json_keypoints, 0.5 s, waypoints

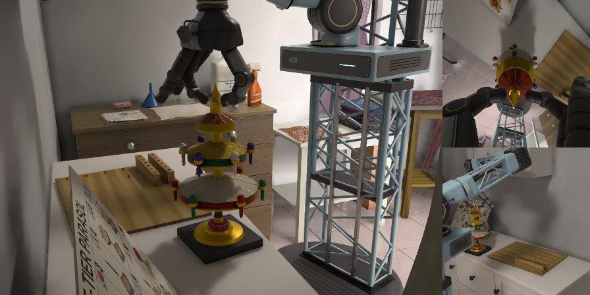R 695 217 1110, 0 0 -100, 30 -96 0, 33, tips 0 -30 158, 30 116 165, 0 27 160, -30 124 157. Base. Camera 1204 899 1283, -58 -76 -30, -79 61 -2
{"arm": {"points": [694.7, 217.3, 1229.6, 687.0, 242.9, 1109.6, 702.8, 192.0, 1109.6], "thumb": [0.0, -29.8, 157.9], "index": [30.3, 115.6, 164.7], "middle": [0.0, 26.8, 159.6], "ring": [-30.3, 124.0, 157.5]}, "base": [0.0, 0.0, 0.000]}

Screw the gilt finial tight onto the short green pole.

{"arm": {"points": [692.9, 217.9, 1276.3, 684.4, 243.3, 1156.3, 701.8, 192.7, 1156.3], "thumb": [0.0, -29.7, 158.3], "index": [30.3, 123.4, 158.1], "middle": [0.0, 26.9, 159.5], "ring": [-30.3, 124.4, 157.1]}, "base": [-0.1, 0.0, 0.000]}
